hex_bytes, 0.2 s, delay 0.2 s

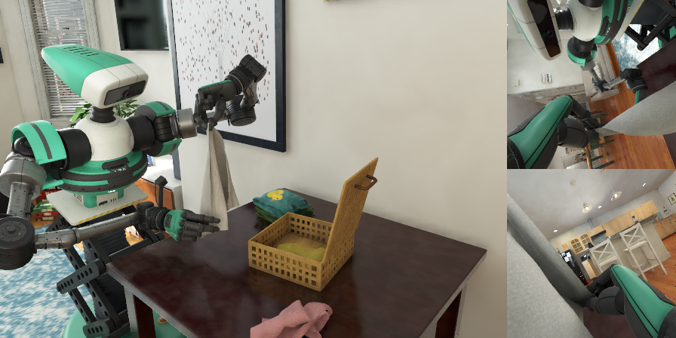R -114 455 924, 98 21 -1, 7 -39 -92, 0, tips 13 41 125, 24 51 126, 3 49 126, -10 43 56, -22 42 51. L -126 217 1002, -9 61 -78, 99 0 -12, 0, tips 13 -39 125, 25 -48 125, 7 -47 125, -10 -43 56, -22 -42 51. Camera 1352, -1 32 95, 100 3 0

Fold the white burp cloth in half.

8188767F48BD77076CFFF8008008008008008008008008008008008008008008008408237E07FE7B3806FFF800800800800800800800800800800800800800800800
